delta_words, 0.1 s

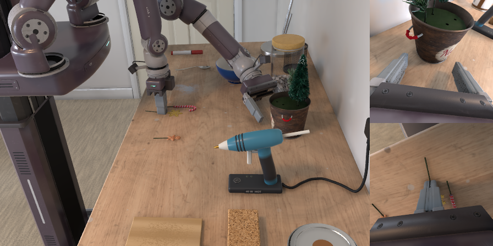R -118 601 1075, -1 100 0, 27 0 96, 1. L 218 586 988, 37 45 -82, -91 0 -41, 94. Camera 614, -4 52 85, 100 8 0

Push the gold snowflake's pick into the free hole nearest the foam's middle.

R right 2 up 9 near 1 tipright 1 close 1 L right 2 down 1 near 5
